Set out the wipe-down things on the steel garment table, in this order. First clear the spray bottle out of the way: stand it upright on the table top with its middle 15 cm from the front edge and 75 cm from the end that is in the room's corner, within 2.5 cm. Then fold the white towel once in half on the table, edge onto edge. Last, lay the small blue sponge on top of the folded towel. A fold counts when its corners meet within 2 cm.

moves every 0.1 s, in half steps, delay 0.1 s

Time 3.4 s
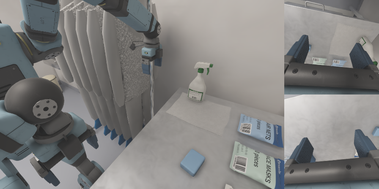C535 R456578296500600500560500580094e389550223 L510573407500600500560500580094e456478339

hold
L502500500
L510502502498498498500
L524506504495492495500e518516503
L539510509492488490500e528530503
L554514516490486486500e537538509
L568516520489482484500e544544514
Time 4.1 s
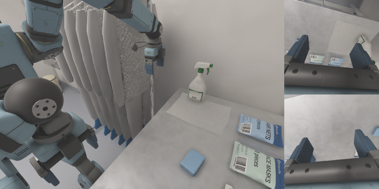C535 R456578295500600500560500580094e389550223 L517574409506600496554501584094e462484340

L581514526485480479500e552556517
L592514532484480475500e557568522
L601512540485482471500e560576529
L605510547484484467500e559584533
L608504554484486465500e558592539
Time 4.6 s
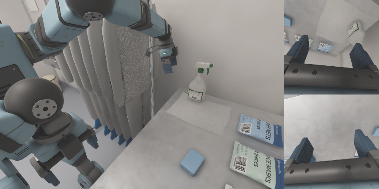C535 R456578295500600500560500580094e389550223 L542578418529594485539503592094e478503347

L608498556484490463500e555600544
L604494555485494461500e550600551
L597492551486500463500e543600556
Re500500500 L587488546488506465500e537602557
Re500496500 L576486540490510466500e528600560
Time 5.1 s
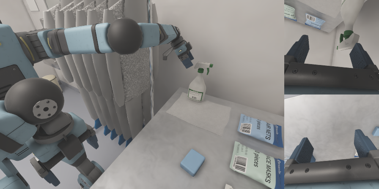C535 R456578295500600500560500580094e389550223 L570577432559577474535504593094e491531362

L564488531489514468500e521592563
L551490523491516472500e516586562
L542494517492518476500e510574559
L530496511493518481500e505562552
L523498508495516485500e502554547
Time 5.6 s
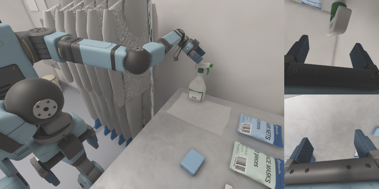C535 R456578296500600500560500580094e389550223 L584575439570559460548502588094e494549375

L515500505494514489500e499546540
L510502504495512491500e498534532
L506502503497508493500e498524522
L502502498498506498500
hold
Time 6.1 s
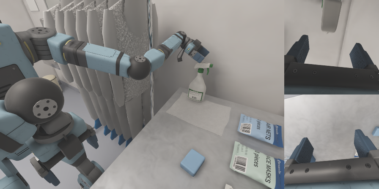C535 R456578296500600500560500580094e389550223 L588575440570550449559500581094e494561385

hold
hold
hold
L501516492500500500484
L501534484500498500468
L503542482
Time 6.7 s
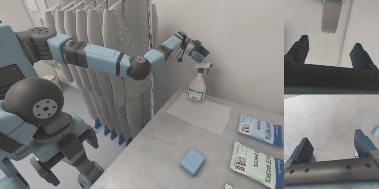C535 R456578296500600500560500580094e389550223 L588577439569550448560500580092e494562384

L503540484500500500468
L502534488
L501528492
L503516496
hold
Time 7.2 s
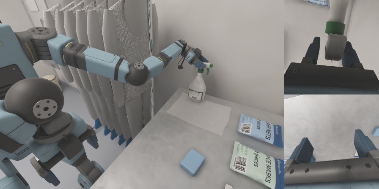C535 R456578296500600500560500580094e389550223 L589587435570550449559500580050e492567383

hold
L498500500500500500460
L498500500500500500460
L500500500500500500460
L502500500500500500460
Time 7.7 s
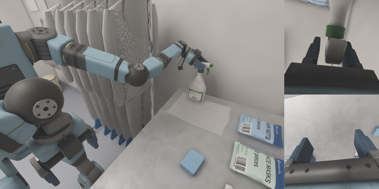C535 R456578295500600500560500580094e389550223 L589587435570550449559500580027e492567383

L500500500500500500474
hold
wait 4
R490486486499488496491e487476480 L497482495e502486490
R481472472499476492480e476452463 L492466488
R470464462500470490500e465458455 L474464465
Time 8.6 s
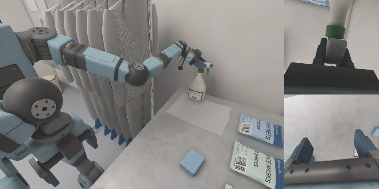C535 R455576294502600500554499584094e387544219 L589585435569551449559501580024e492565381

R465460457498468487469 L455472445
R467458456498466486500 L449482432
R469460458498466487489 L447492430e466510419
R469460458498466489500 L447498430e463506420
R469460458498464487488 L447496430e461504422
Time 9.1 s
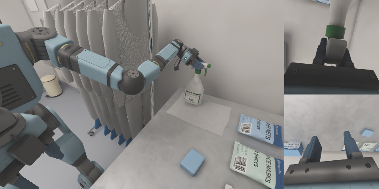C535 R446565282514599501525496597051e374538206 L577582419569551449559500581024e484567360

R466460460498464487500 L445494429e457504423
R466458460498466487489 L446492428e454504427
R468458460498466487500 L448494428e449504430
R468460460500466488488 L447496430e447502432
R468460460500466488500 L445496429e445500433
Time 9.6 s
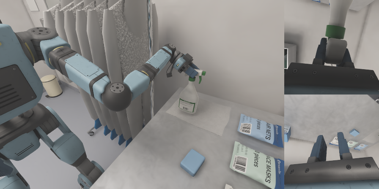C535 R438553271525597506491496599018e359536196 L563582400570550449559500581024e471568340

R468460460498466489493 L445494430e442500437
R472464465498470489500 L447494430e438498438
R476472473497476491500 L449494432e439498445
R486486485499488496500 L457496444e447496454
L468496460e459496466
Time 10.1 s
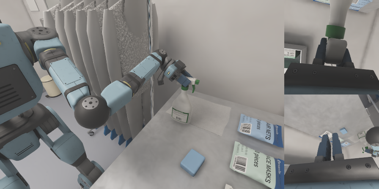C535 R431544262532594512464500593008e348535191 L549581381570550449559500581024e455568325

R500500500500500500500 L483496479e479494482
hold
L498496500
hold
hold
hold
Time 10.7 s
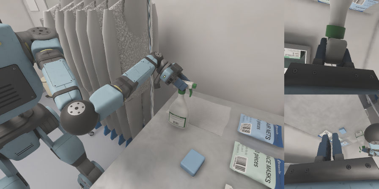C535 R431544262532594512464500593008e348535191 L546582377570550449559500580024e452567322

R498498500
L498494502
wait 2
R498500500 L496494499
hold
L498494500e497520508
Le490556521
L498498502e485580530
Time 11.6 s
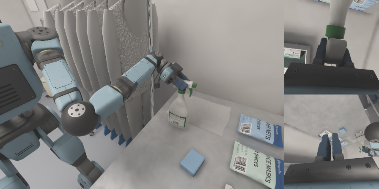C535 R431544262532594512464500593008e348535191 L546581377570550448559501580024e451573324

Le483586538
Le484584544
Le485580550
Le486578554
Le487576561
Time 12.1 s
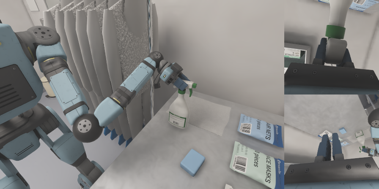C535 R431544262532594512464500593008e348535191 L546581377569550448559501580024e447591334

Le486572567
Le487568573
Le488564577
Le492560582
Le493554588
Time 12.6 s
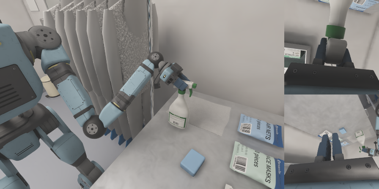C535 R431544262532594512464500593008e348535191 L546581377569550448559501580024e443614357

Le494550594
Le495544599
Le497536601
Le498530605
Le501522610
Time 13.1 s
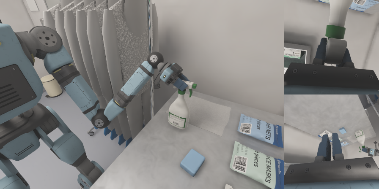C535 R431544262532594512464500593008e348535191 L546582376569550448560501580024e441625383

Le503516612
L499492506e504506614
Le506498615
L496492501e505492611
L483492483e499494575
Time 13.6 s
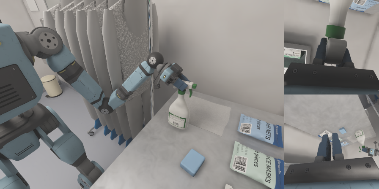C535 R431544262532594512464500593008e348535191 L545582376569550448560501580024e441627413

L468490462e490502521
L453490443e481512482
L445494431e476516465
L444494427e474516461
L444494427e475514459
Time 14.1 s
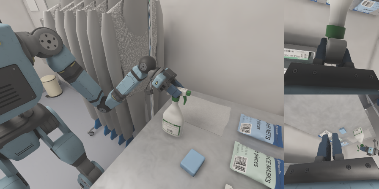C535 R431544262532594512464500593008e348535191 L533581360570551449559500581024e436630410

L442494427e473514457
L442494427e473512457
L444494427e473510457
L444494427e473508457
L444494427e473508455
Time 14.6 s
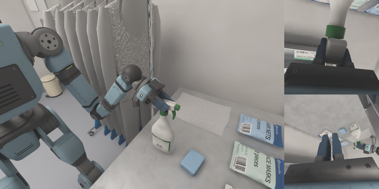C535 R431544262532594512464500593008e348535191 L518581340570550449559500581024e428632398

L442496425498502500500e471506454
L442496425e469506454
L442496427
L444496427
L444496427
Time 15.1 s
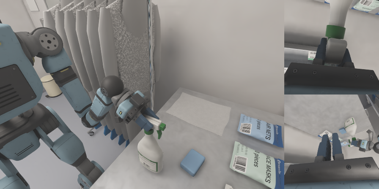C535 R431544262532594512464500593008e348535191 L504581321570550448560500580024e422634388

L445496431
L452500441
L466508460
L481518478
L491524492
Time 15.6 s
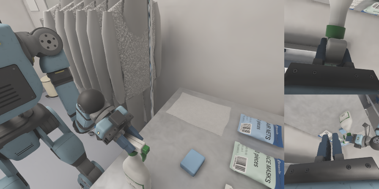C535 R431544262532594512464500593008e348535191 L492584305570549448560501580024e412634379

L496522499
L498512502
hold
hold
hold
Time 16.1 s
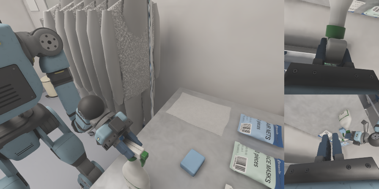C535 R431544262532594512464500593008e348535191 L491587305569550448560500580024e411635381

hold
hold
hold
hold
hold
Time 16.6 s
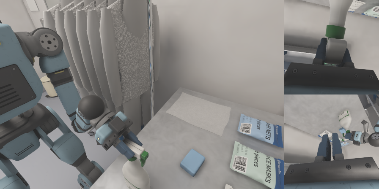C535 R431544262532594512464500593008e348535191 L491587305569550448560500580024e411635381

hold
hold
hold
hold
hold
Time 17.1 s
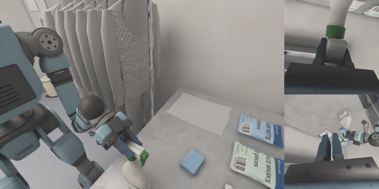C535 R431544262532594512464500593008e348535191 L491587305569550448560500580024e411635381

hold
hold
hold
hold
hold
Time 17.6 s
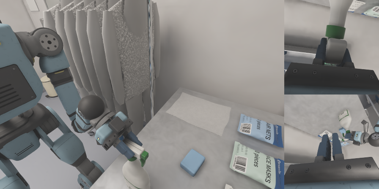C535 R431544262532594512464500593008e348535191 L491587305569550448560500580024e411635381

hold
hold
hold
hold
hold
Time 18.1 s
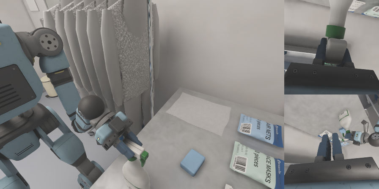C535 R431544262532594512464500593008e348535191 L491587305569550448560500580024e411635381

hold
hold
hold
hold
hold
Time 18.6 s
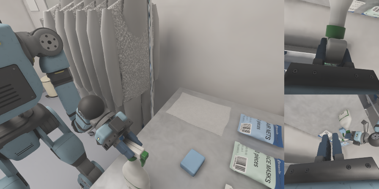C535 R431544262532594512464500593008e348535191 L491587305569550448560500580024e411635381

hold
hold
hold
hold
hold
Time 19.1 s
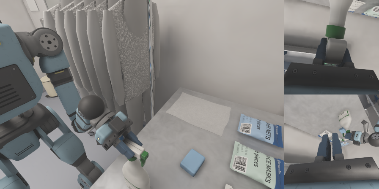C535 R431544262532594512464500593008e348535191 L491587305569550448560500580024e411635381

hold
hold
hold
hold
hold
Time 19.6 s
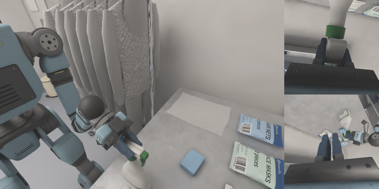C535 R431544262532594512464500593008e348535191 L491587305569550448560500580024e411635381

hold
hold
hold
hold
hold
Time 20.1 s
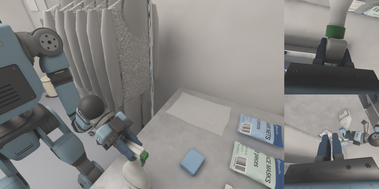C535 R431544262532594512464500593008e348535191 L491587305569550448560500580024e411635381

L500500500502500500540
L500500500502500500540
L500500502500500500540
L500502502500500500533
L500502500
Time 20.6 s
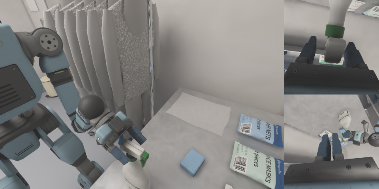C535 R431544262532594512464500593008e348535191 L491587305569550448560500580064e411635381

hold
hold
hold
L500492502
L498474502
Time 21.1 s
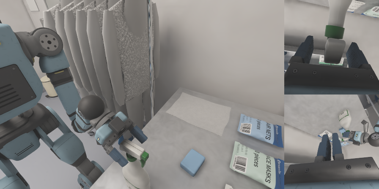C535 R431544262532594512464500593008e348535191 L491587305569550448560500580076e411634381

L495456503
L493442503
L495438503
L495450503
L497468504
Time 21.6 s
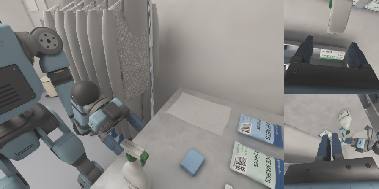C535 R431544262532594512464500593008e348535191 L490572306569550448560500580076e418631372

L498486502
hold
L500500500
hold
hold
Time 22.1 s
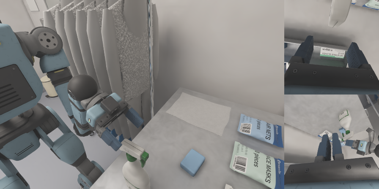C535 R431544262532594512464500593008e348535191 L490571306569550448560500580076e419630371

hold
L502502500
hold
hold
hold
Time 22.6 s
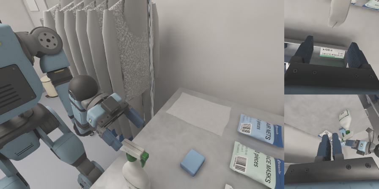C535 R431544262532594512464500593008e348535191 L490571306569550448560500580076e419630371

hold
hold
L502500500
L515502505502496500500
L542506515504488503500
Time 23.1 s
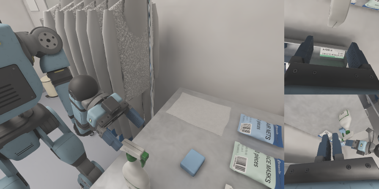C535 R431544262532594512464500593008e348535191 L491571306570550448560500580076e419630371

L572508531505478505500
L601512550505470505500
L626514571507462507500e550480491
L646514595506454511500e561472486
L656514617506446513500e571466488
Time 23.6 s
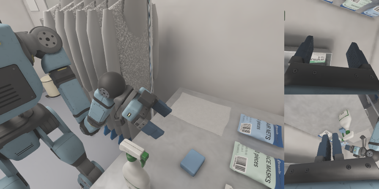C535 R431544262532594512464500593008e348535191 L521574323578558475531498595076e432625369

L660514642503440515500e579458491
L656516663499438518500e585450493
L643520679496436524500e589444493
L625528690493436527500e588436495
L605536689489438529500e586430499
